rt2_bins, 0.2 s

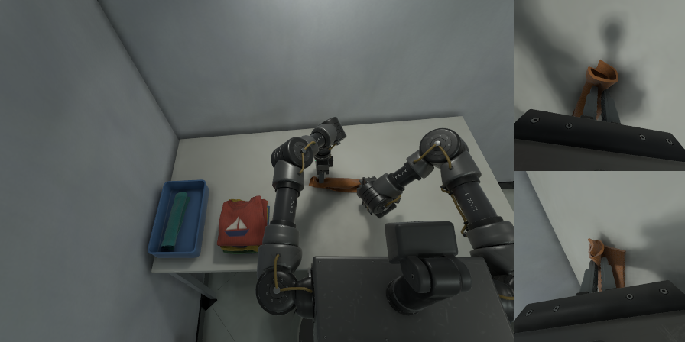R 545 -59 30, 77 7 -63, -63 -1 -77, 8. L 577 105 25, -29 0 -96, 96 0 -29, 9. Base. Camera -62 203 1074, 55 14 -83, 5 -99 -14

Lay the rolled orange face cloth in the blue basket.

0 130 128 130 128 129 127 202 127 128 131 128 124 128 245 128 128 128
